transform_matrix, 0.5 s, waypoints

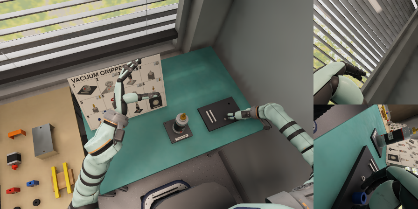R 393 -426 32, 38 -11 -92, 26 96 0, 32, tips 13 17 104, 18 62 105, 3 62 105. L 447 43 540, 15 -98 12, -93 -18 -31, 81, tips 13 10 103, 18 -89 104, 3 -89 105. Base. Camera 182 134 953, 40 -19 -90, -35 -93 4
right matrix: -0.887 0.264 0.378 0.393 0.242 0.964 -0.106 -0.426 -0.392 -0.003 -0.920 0.032; gripper: 0.032; thumb: 0.013 0.017 0.104; index: 0.018 0.062 0.105; middle: 0.003 0.062 0.105
left matrix: -0.330 -0.931 0.154 0.447 0.061 -0.184 -0.981 0.043 0.942 -0.314 0.118 0.540; gripper: 0.081; thumb: 0.013 0.010 0.103; index: 0.018 -0.089 0.104; middle: 0.003 -0.089 0.105
base: 0.000 0.000 0.000

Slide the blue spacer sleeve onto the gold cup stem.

right matrix: -0.887 0.265 0.377 0.393 0.242 0.964 -0.108 -0.426 -0.392 -0.004 -0.920 0.032; gripper: 0.020; thumb: 0.013 0.022 0.104; index: 0.018 0.057 0.105; middle: 0.003 0.055 0.105
left matrix: -0.330 -0.931 0.154 0.447 0.063 -0.185 -0.981 0.043 0.942 -0.314 0.120 0.540
